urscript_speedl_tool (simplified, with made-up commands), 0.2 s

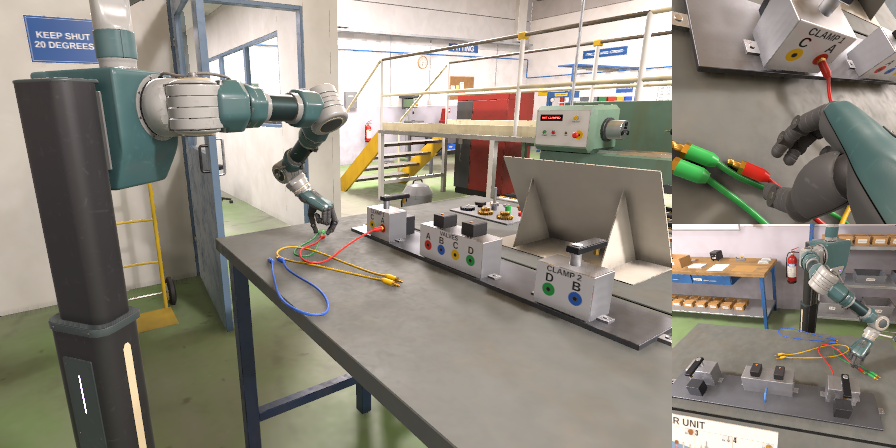R -53 375 1338, -1 100 3, 98 2 -20, 25, tips 15 27 125, 24 66 125, 6 67 126, -10 40 66, -22 39 60. Base. Camera 415, -1 26 97, 100 2 0

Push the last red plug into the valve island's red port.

speedl(in_tool([0.045, -0.010, 0.069, 0.03, -0.21, -0.14]), a=5)
rq_move(198)
set_thumb([-0.001, 0.015, 0.000])
set_index([0.000, -0.006, 0.005])
set_middle([0.000, -0.020, 0.000])
set_ring([0.000, 0.000, 0.000])
set_little([0.000, 0.000, 0.000])
set_base([0.000, 0.000, 0.00])
